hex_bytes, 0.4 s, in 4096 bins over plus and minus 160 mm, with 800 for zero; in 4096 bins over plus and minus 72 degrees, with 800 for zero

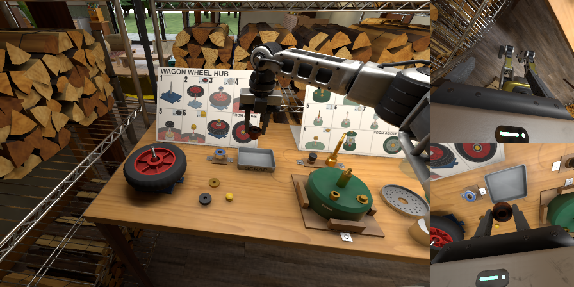R 124 315 491, 0 100 0, 99 0 -13, 41. L -293 162 21, 0 100 0, 91 0 40, 110. Base. Head -24 37. Camera 473, 0 60 80, 100 0 0

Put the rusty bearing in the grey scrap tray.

8458C7B34800800800B7E800800800800800800000800800800800800
